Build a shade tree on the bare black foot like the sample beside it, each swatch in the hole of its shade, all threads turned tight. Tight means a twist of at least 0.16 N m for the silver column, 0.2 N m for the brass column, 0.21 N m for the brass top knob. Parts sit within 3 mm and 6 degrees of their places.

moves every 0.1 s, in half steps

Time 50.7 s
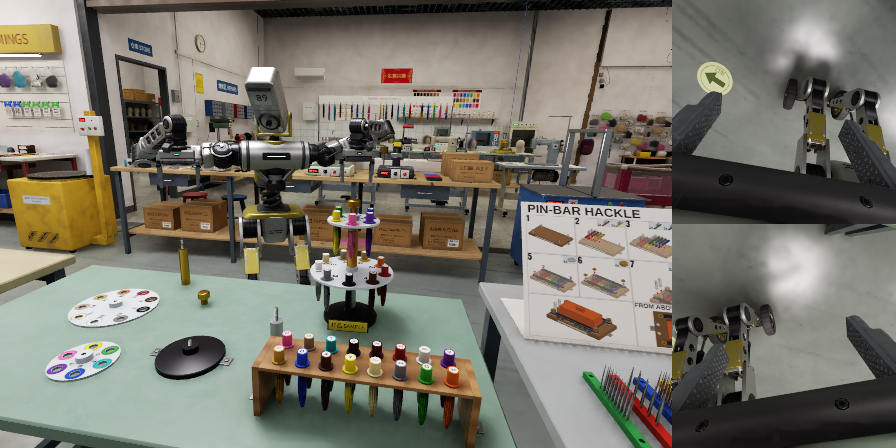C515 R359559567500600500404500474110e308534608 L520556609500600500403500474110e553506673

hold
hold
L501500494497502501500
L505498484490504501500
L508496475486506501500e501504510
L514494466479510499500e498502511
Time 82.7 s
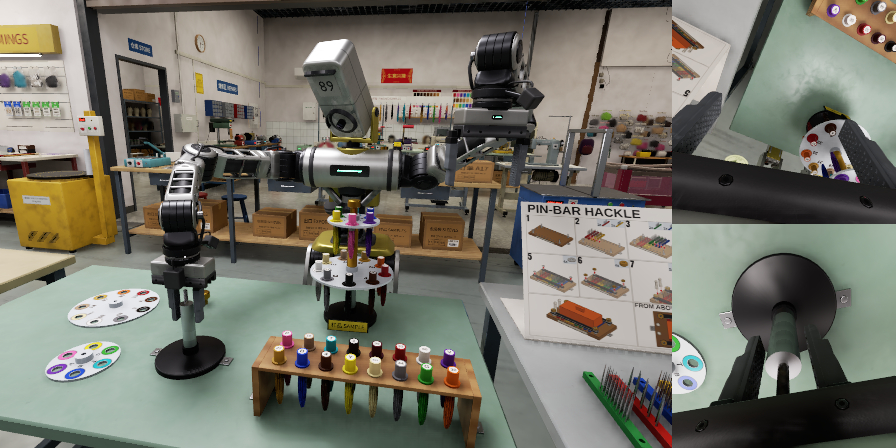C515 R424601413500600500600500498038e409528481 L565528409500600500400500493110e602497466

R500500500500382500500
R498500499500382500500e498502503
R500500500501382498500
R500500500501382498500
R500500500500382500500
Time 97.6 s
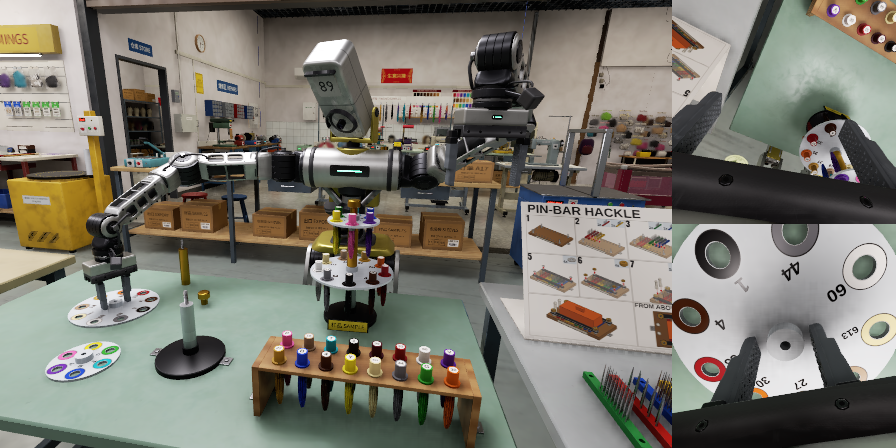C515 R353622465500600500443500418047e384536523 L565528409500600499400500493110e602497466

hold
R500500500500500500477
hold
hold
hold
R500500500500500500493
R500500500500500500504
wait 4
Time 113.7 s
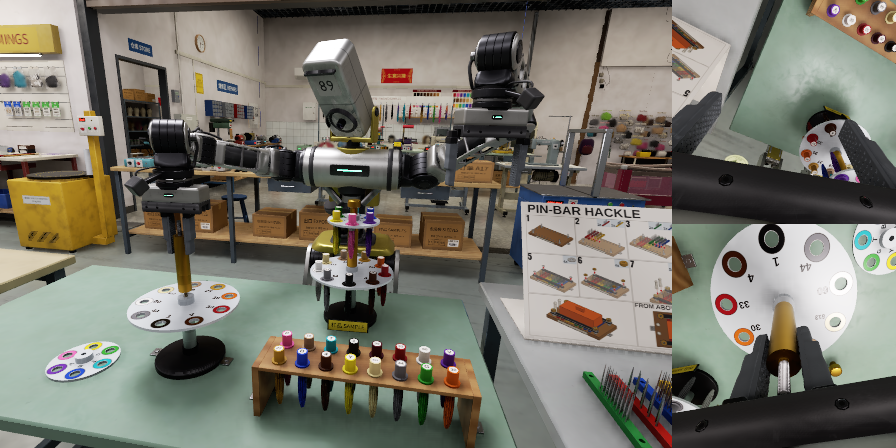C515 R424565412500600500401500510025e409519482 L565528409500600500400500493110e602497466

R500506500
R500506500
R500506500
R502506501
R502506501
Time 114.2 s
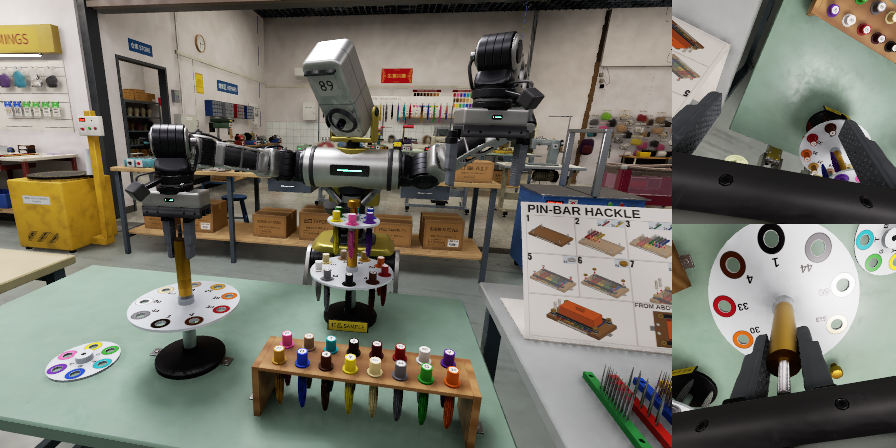C515 R424567413500600501401500510025e409520482 L565528409500600500400500493110e602497466

R500506500
hold
hold
hold
R500504500498550499500
R500504500498600499500e497490505
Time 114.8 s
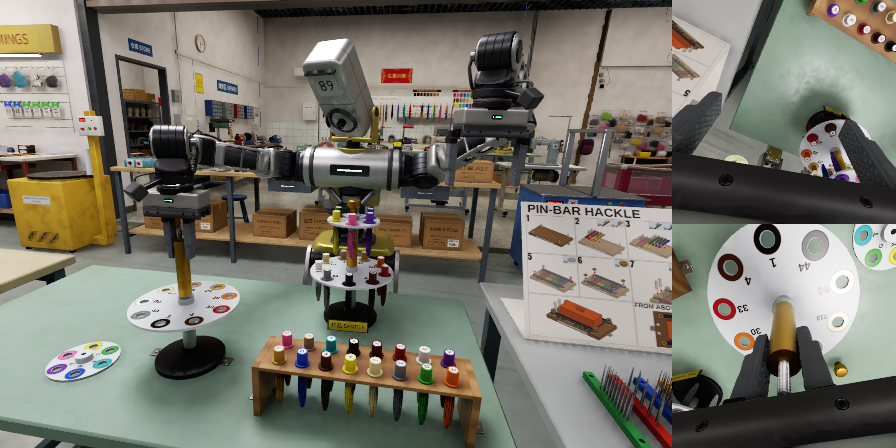C515 R424567413500600500403500525025e409521483 L565528409500600499400500493110e602497466

R501504498500618500500
R501504498500620500500
R500504500498620499500
R500504500500620500500
R500504500500620500500
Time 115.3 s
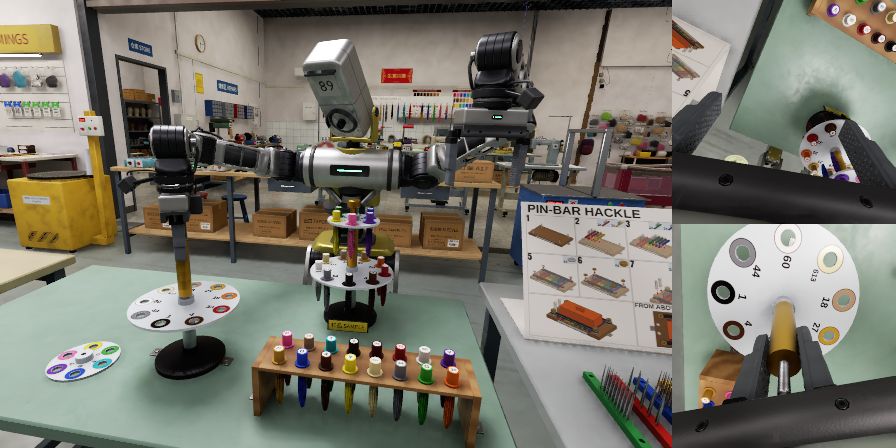C515 R424567413500600500480500598025e409519483 L565528409500600499400500493110e602497466

R500504500500620500500
R500504500500620500500
R500504500500620500500
R500504500500620500500e501490503
R500504500500620500500
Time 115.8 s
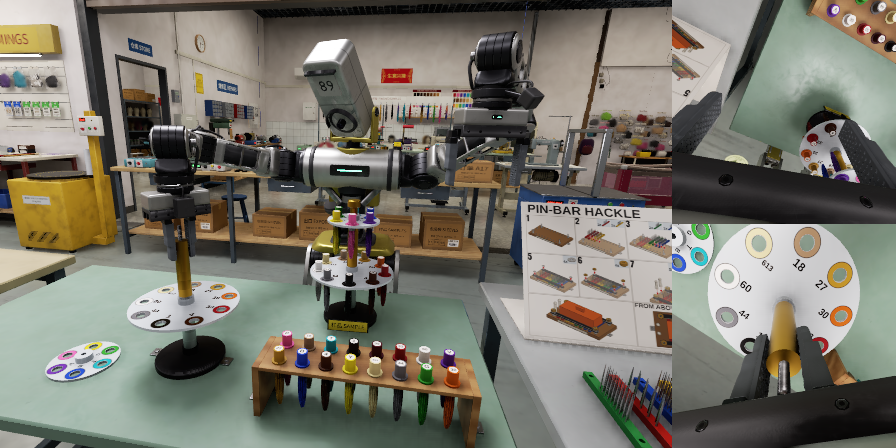C515 R424567413500600500580500561025e409517483 L565528409500600499400500493110e602497466

R503504499500620500500
R503504499500618500500
R501504498500618500500
R501504498500618500500
R501504498498618499500
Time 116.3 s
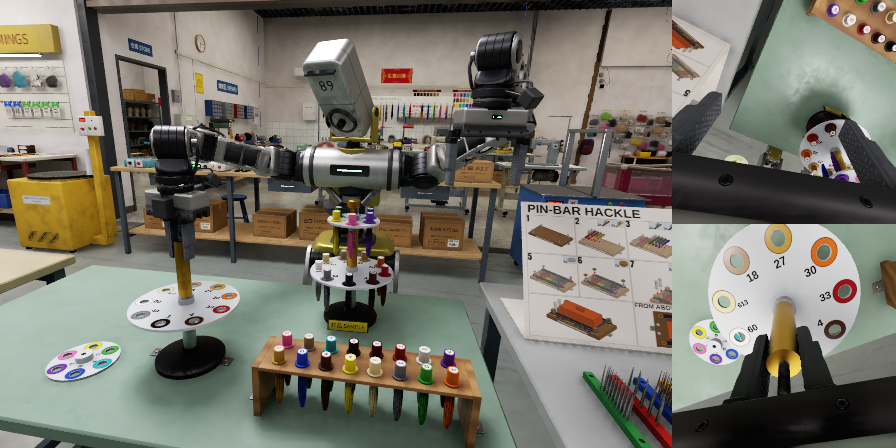C515 R424567413500600500589500454025e410516483 L565528409500600499400500493110e602497466

R501504498498620499500e502490501
R501504498500620500500
R501504498500618500500
R501504498498618499500
R501506498498612499513
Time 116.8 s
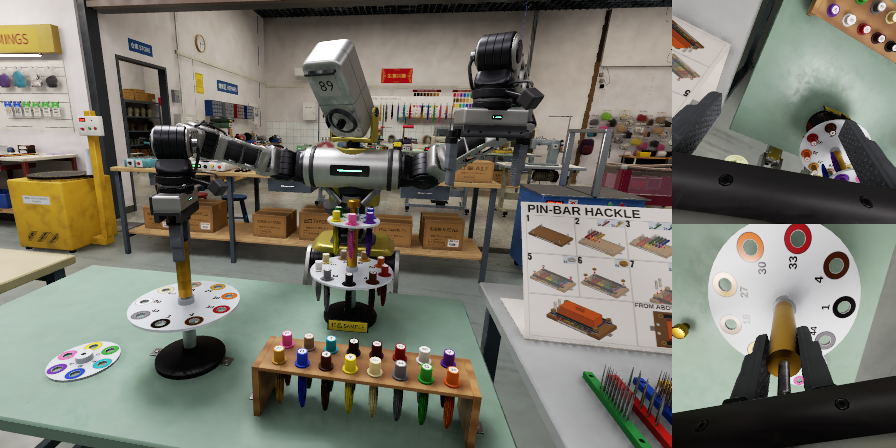C515 R424567413500600500498500400025e410514483 L565528409500600499400500493110e602497466

R501506498498570499500
R500502500500524500500
hold
R500500500500492500500
R500500500500450500500
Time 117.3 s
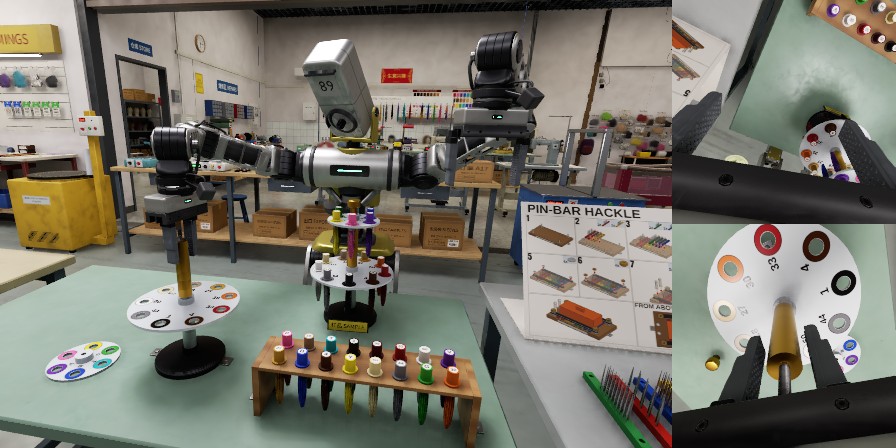C515 R424568413500600500469500405038e410514483 L565528409500600499400500493110e602497466

R500500500500406500500e499500502
R500500500500386500500
R500500500500382500500
R497500501500382500500
R500500500500382500500
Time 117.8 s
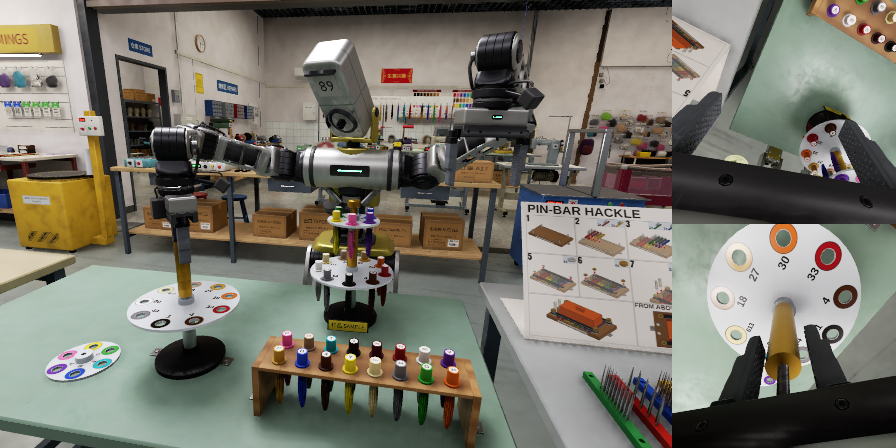C515 R424568413500600500565500424038e410515483 L565528409500600500400500493110e602497466

R500500500500380500500
R500500500500380500500
R500500500499382502500
R500500500499382502500
R500500500500382500500e500498500
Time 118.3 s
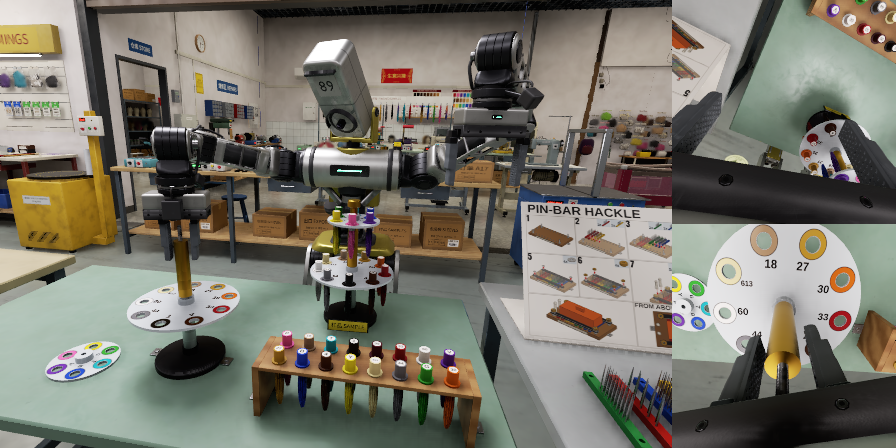C515 R424568413500600499597501526038e409518483 L565528409500600499400500493110e602497466

R500500500500382500500
R501500498500382500500
R500502500502382501500
R500500500502382501500
R500500500500382500500
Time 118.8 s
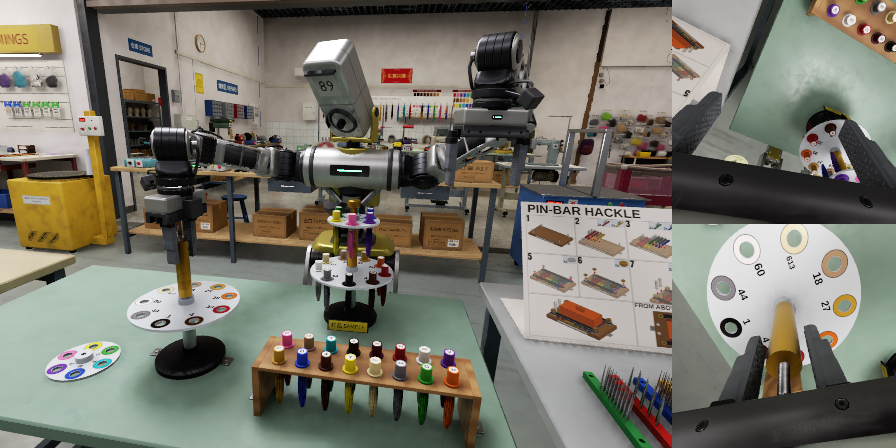C515 R424568413500600500530500595038e409519483 L565528409500600500400500493110e602497466

R500500500500382500500
R500500500500382500500
R500500500500382500500
R500500500500382500500
R500500500500382500500e501500498
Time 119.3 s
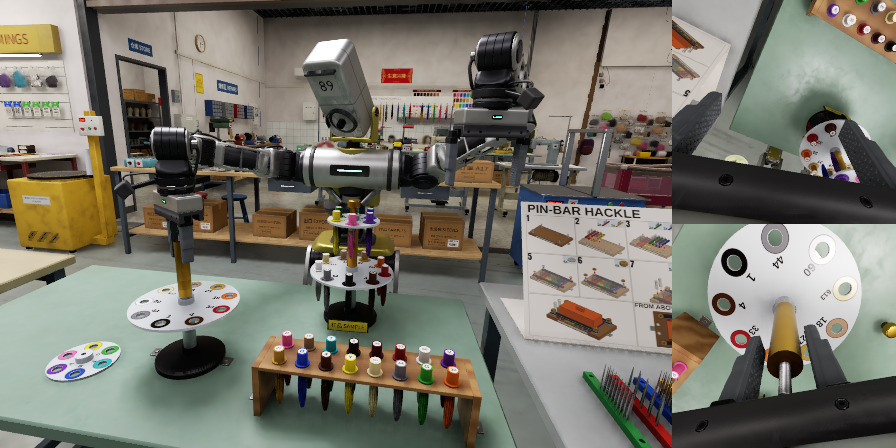C515 R424568413500600500427500568038e409521483 L565528409500600500400500493110e602497466

R500500500500390500482
R500500500499430502500
hold
hold
hold
R500502500500500500493
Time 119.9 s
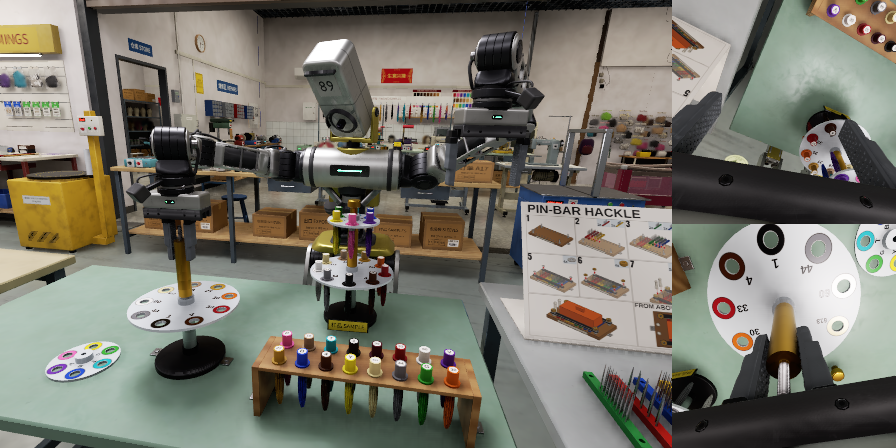C515 R424568413500600499401500511025e408521483 L565528409500600499400500493110e602497466

R500502500500500500504
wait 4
R500502500500550500500
R500502500500600500500
R502502501501616498500
R502502501501618498500e503490499
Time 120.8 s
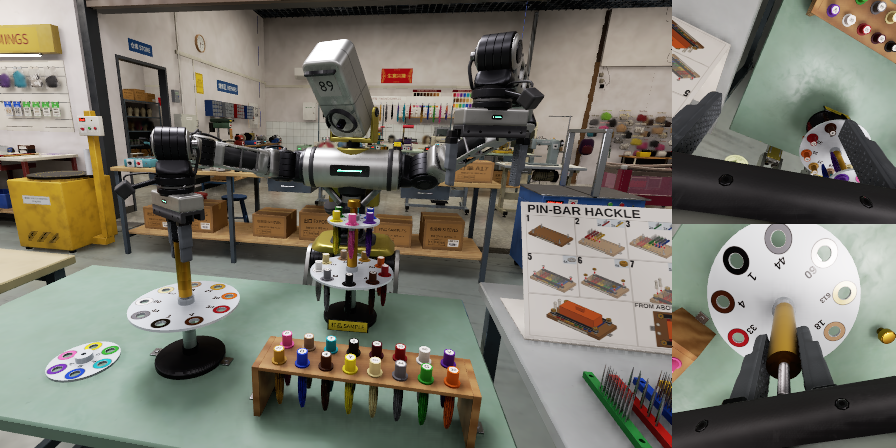C515 R424568413500600499431500572025e408520483 L565528409500600499400500493110e602497466

R503502499501618498500
R503502499501618498500
R503502499498618499500
R503502499498618499500
R501502498499618497500
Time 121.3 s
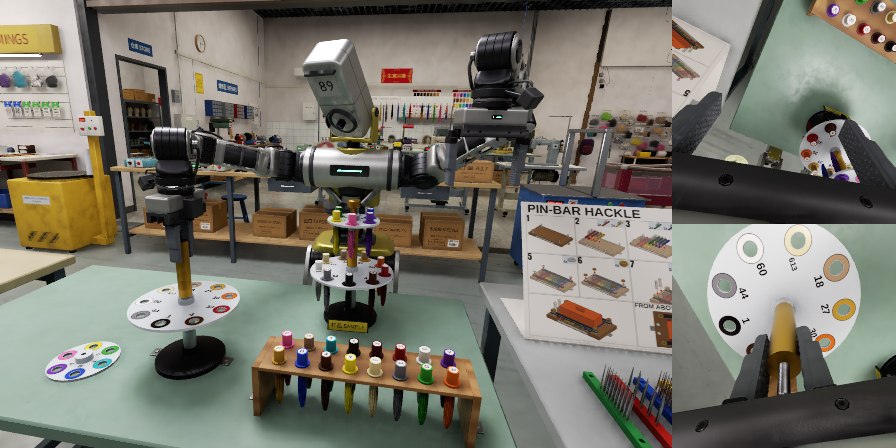C515 R424568413499600500535500594025e409519483 L565528409500600499400500493110e602497466

R501502498498618499500
R503502499498618499500
R501502498498620499500e501490503
R501502498498620499500
R501502498498618499500
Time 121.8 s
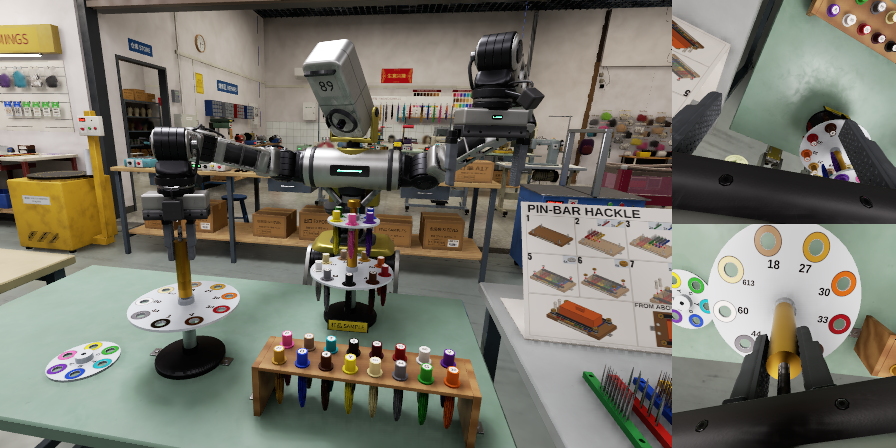C515 R424568413500600500600500508025e409517483 L565528409500600499400500493110e602497466

R501502498498618499500
R501502498498618499500
R501502498498618499500
R501502498498618499500
R501502498500618500500e503488502
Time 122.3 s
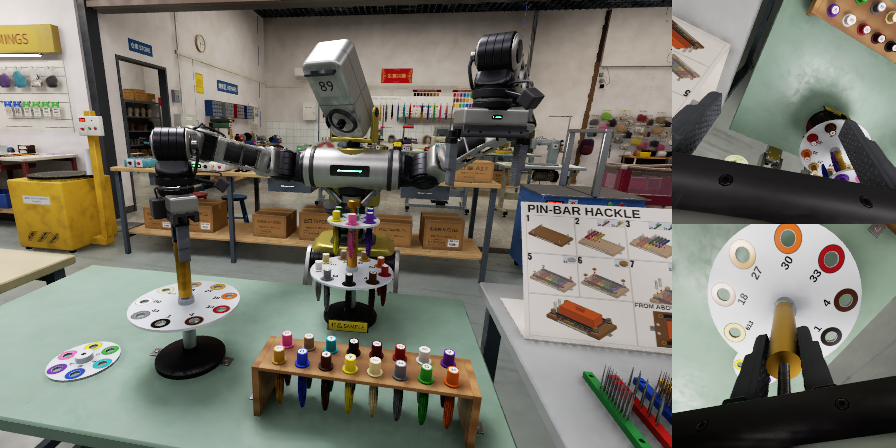C515 R424568413500600500551500414025e410516483 L565528409500600499400500493110e602497466

R501502498500618500500
R501502498500618500500
R501502498500610500513
R500502500500570500500
hold
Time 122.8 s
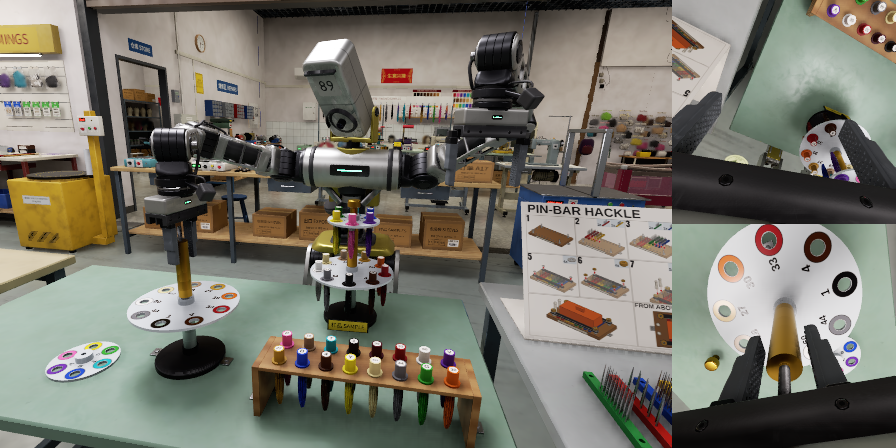C515 R424568413500600500467500406038e410514483 L565528409500600500400500493110e602497466

hold
R500498500499492502500
R500498500499450502500
R500500500500406500500
R498502499500386500500
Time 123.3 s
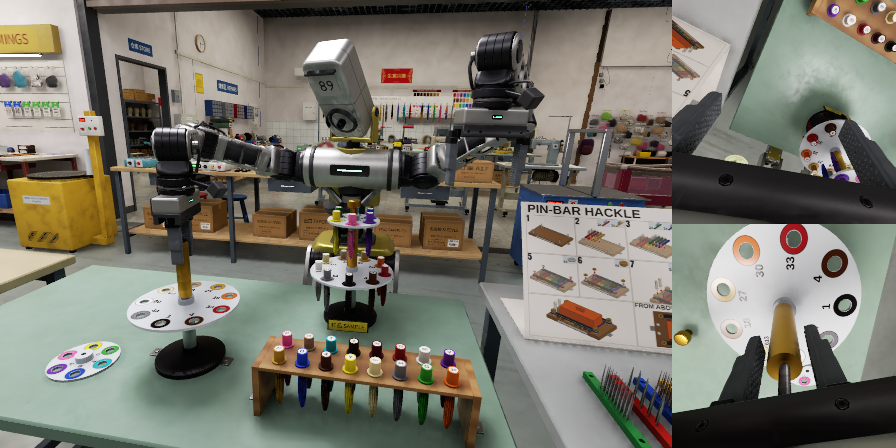C515 R424568413500600500514500401038e410514483 L565528409500600499400500493110e602497466

R498500499500382500500
R500500500500382500500
R500500500500382500500e500500500
R500500500500382500500
R503498499499382502500
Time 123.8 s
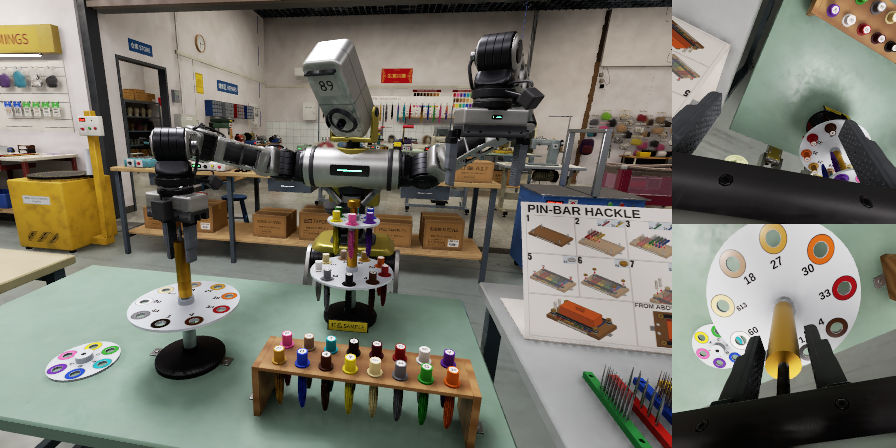C515 R424568413500600500595500470038e409516483 L565528409500600499400500493110e602497466

R500500500499380502500
R500500500502380501500
R500502500502382501500
R500502500500382500500
R500500500500382500500
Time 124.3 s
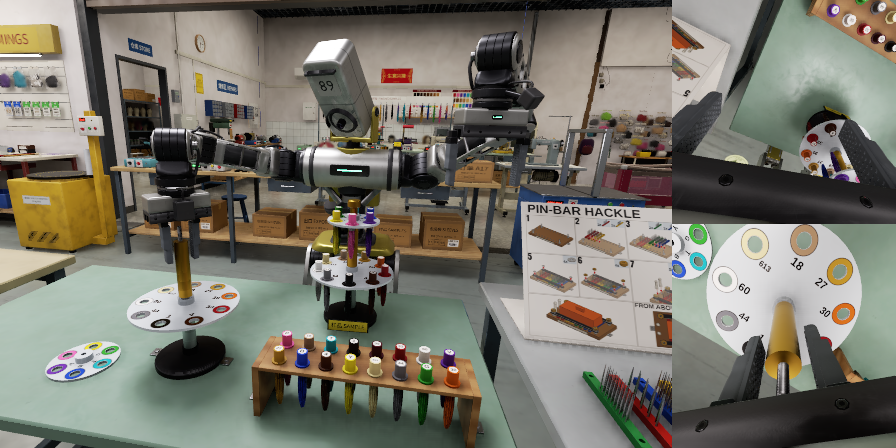C515 R424568413500600500568500573038e409518483 L565528409500600500400500493110e602497466

R500498500500382500500
R500500500500382500500e500500500
R500500500500382500500
R500500500500382500500
R500502500502382501500
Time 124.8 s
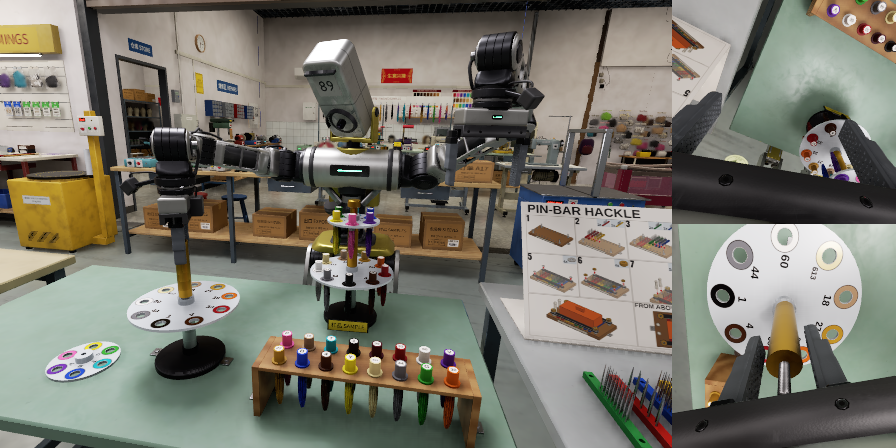C515 R424568413500600500464500593038e409519483 L565528409500600500400500493110e602497466

R500500500500382500500
R500500500500382500500
R499500502499382502500
R500500500500390500482
R500500500500432500500
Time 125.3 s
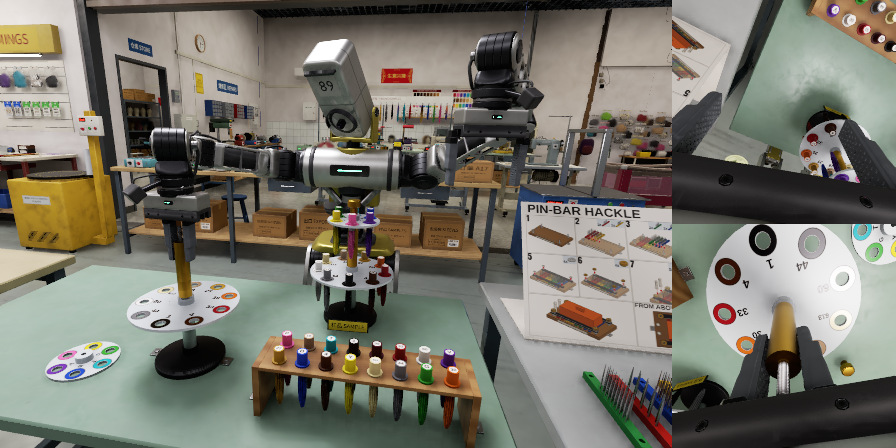C515 R424568413500600500402500522025e408521483 L565528409500600499400500493110e602497466

R501500498500476500500
hold
R501500498500500500493
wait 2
R501500498500550500504e502490501
R501500498500600500500
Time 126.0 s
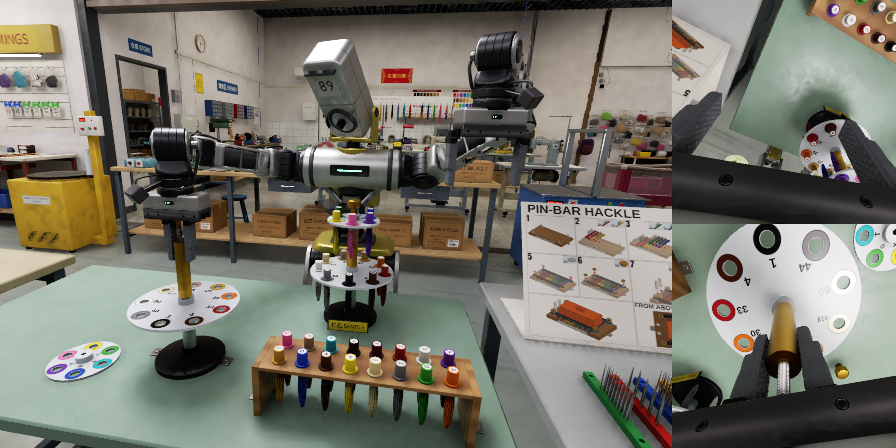C515 R424568413500600500403500525025e408521483 L565528409500600499400500493110e602497466

R501500498500618500500
R501500498500620500500
R500500500500620500500
R500500500500618500500
R500500500500618500500
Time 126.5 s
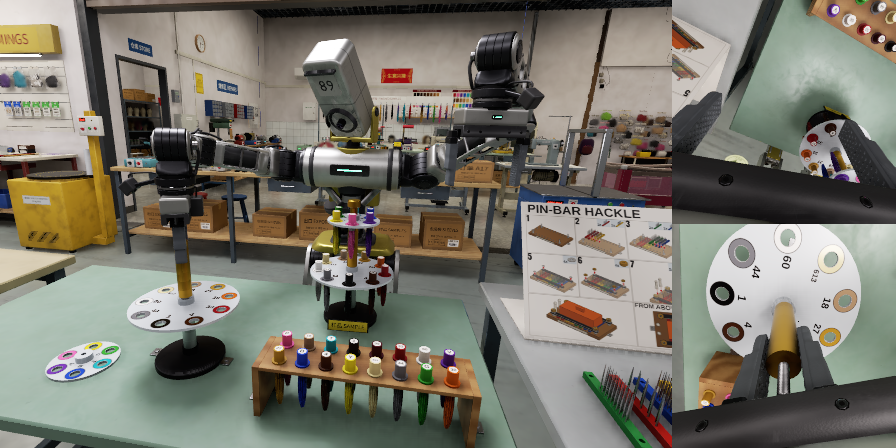C515 R424568413500600500480500598025e409520483 L565528409500600500400500493110e602497466

R500500500498618499500e501488503
R500500500498618499500
R500500500500618500500
R500500500498618499500
R500500500498620499500
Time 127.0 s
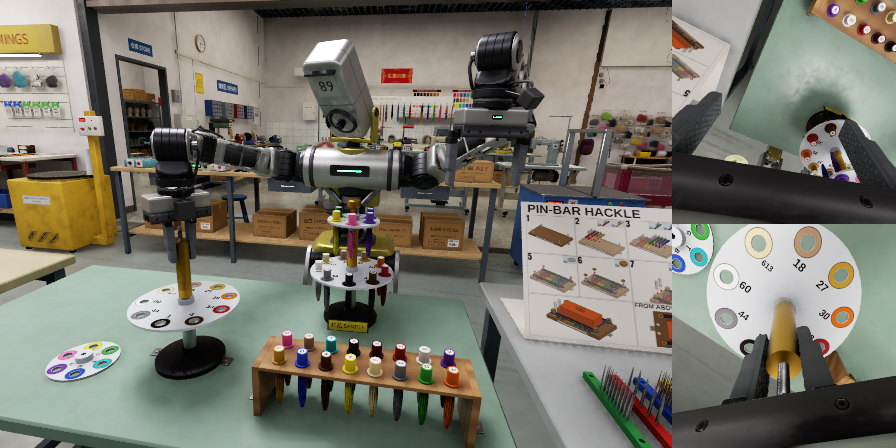C515 R424568413500600500580500561025e409518483 L565528409500600500400500493110e602497466

R500500500498620499500
R502500501498618499500
R502500501500618500500
R502500501500618500500
R502500501498618499500e501488503
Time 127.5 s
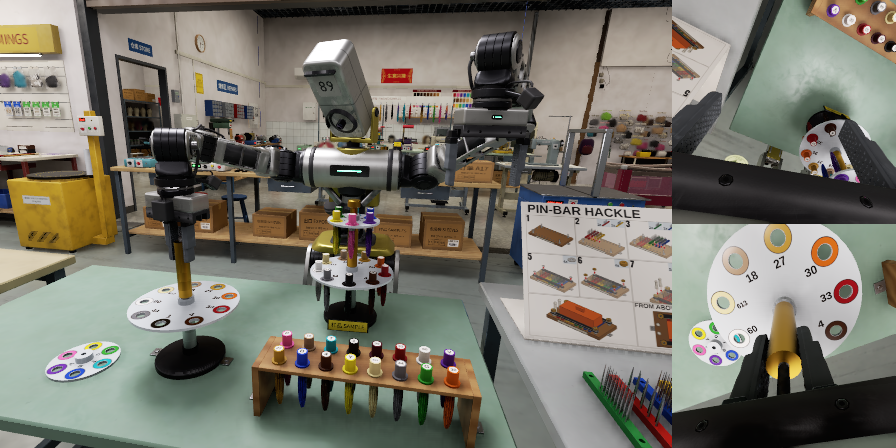C515 R424568413500600500589500454025e409517483 L565528409500600499400500493110e602497466

R502500501498618499500
R503500499500618500500
R503500499500618500500
R503500499498618499500
R503500499498610499513
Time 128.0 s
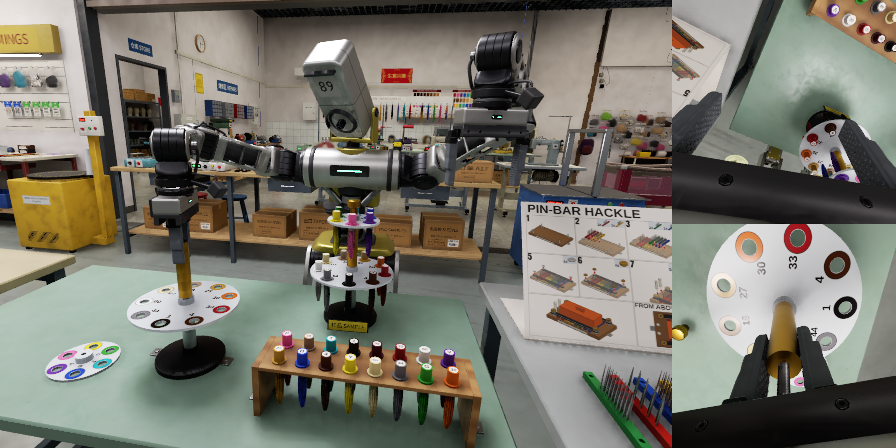C515 R424568413500600500497500400025e410515483 L565528409500600499400500493110e602497466

R503500499500568500500
R501500498500524500500
hold
R499502502500492500500
R499500502500450500500
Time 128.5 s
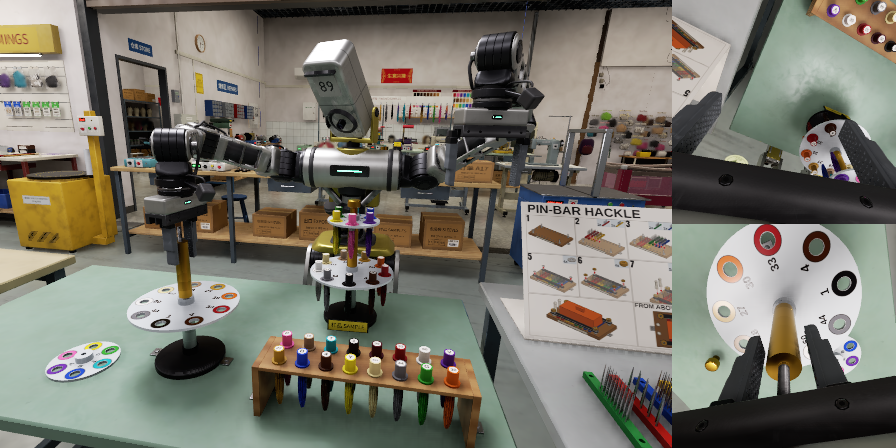C515 R424569413500600500469500405038e410514483 L565528409500600499400500493110e602497466

R500500500500406500500
R500500500500386500500e498500503
R500500500500382500500
R500498500500382500500
R498500499500382500500
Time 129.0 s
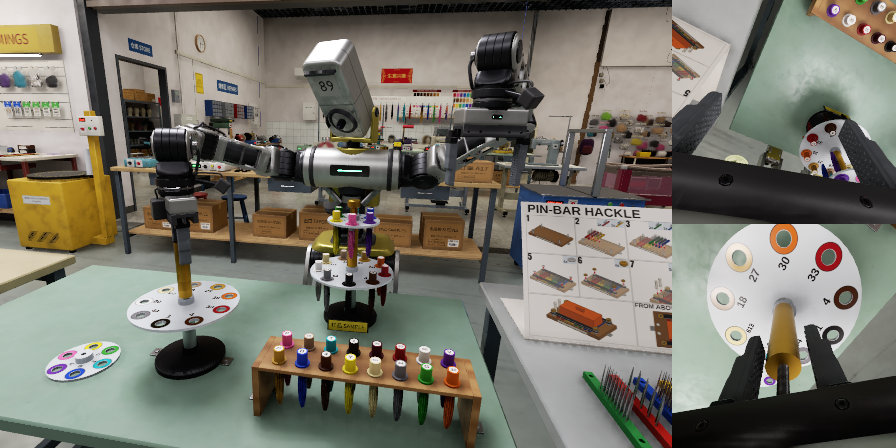C515 R424568413500600500565500424038e410515483 L565528409500600499400500493110e602497466

R498502499500382500500
R500502500500382500500
R500500500499380502500
R500500500500380500500
R500500500500382500500
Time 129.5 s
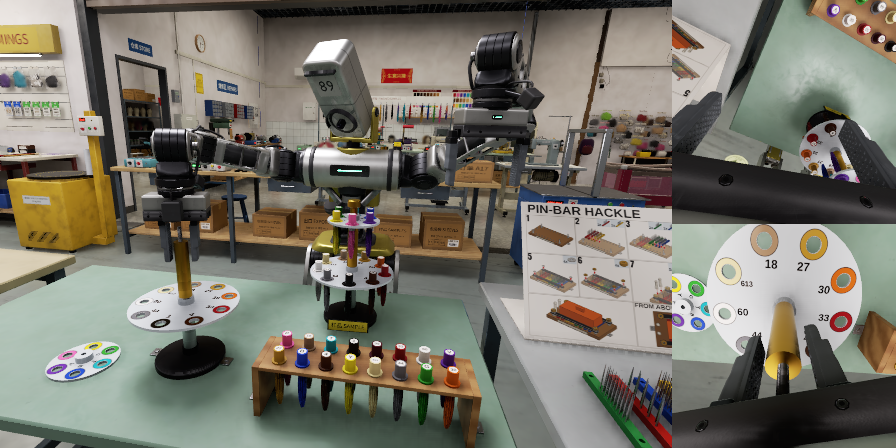C515 R424569413500600500597500526038e409518483 L565528409500600499400500493110e602497466

R500500500500382500500e499500502
R502500501500382500500
R503498499500382500500
R500500500500382500500
R500500500500382500500
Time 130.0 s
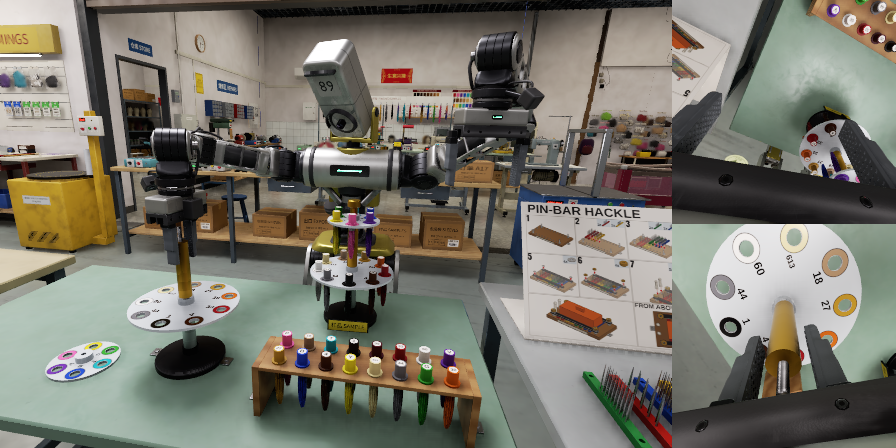C515 R424568413500600500519500598038e409519483 L565528409500600500400500493110e602497466

R499502502500382500500
R500500500500382500500
R498500499499382502500
R500500500499382502500e500496500
R500500500502382501500
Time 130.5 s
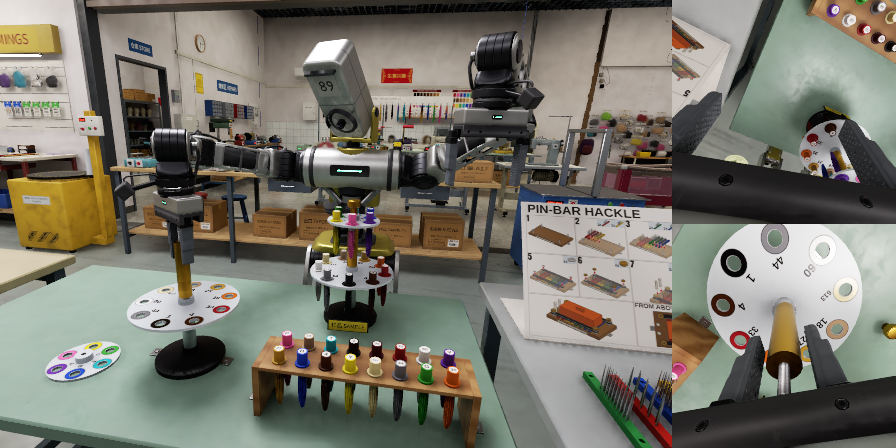C515 R424569413500600499420500560038e408520483 L565528409500600499400500493110e602497466

R500498500502390501482
R500500500500430500500
hold
hold
hold
